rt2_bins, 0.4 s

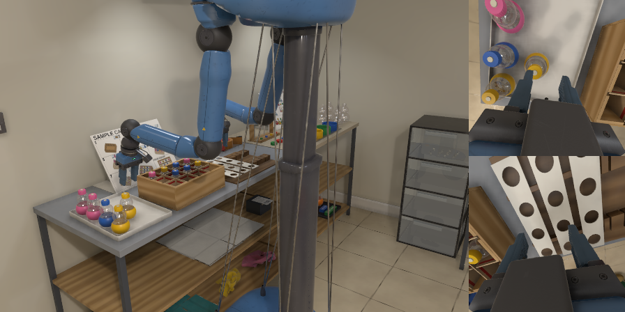R 505 -292 151, 0 0 -100, -17 -98 0, 68. L 480 308 168, 25 -1 -97, 0 -100 1, 44. Base. Camera -754 1197 740, 58 -75 -32, -79 -61 -3

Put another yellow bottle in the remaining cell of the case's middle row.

0 128 128 128 128 128 128 72 127 143 108 128 128 128 136 128 128 128
